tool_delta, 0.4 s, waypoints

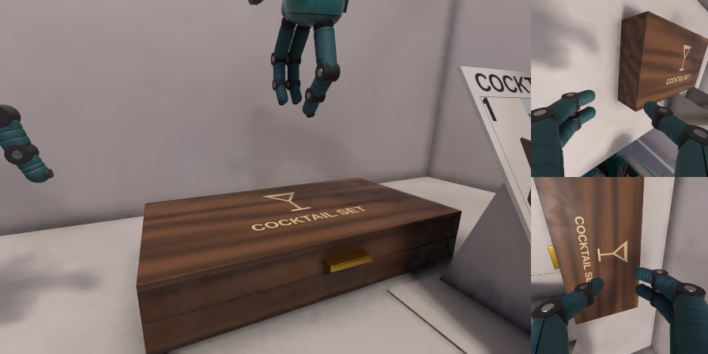R 46 -18 365, -6 95 30, -39 -30 87, 38, tips 0 -28 145, 12 27 146, -12 27 147. L -245 75 219, 56 79 23, 73 -61 31, 59, tips 0 39 145, 12 -38 147, -12 -37 147. Base. Head -14 14. Camera 226, 0 25 97, 100 0 0

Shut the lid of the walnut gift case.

R501498493500500500546t500474500i500526500m500525500 L496499492500500500539t500521500i500479500m500479500 B500500500 E502502
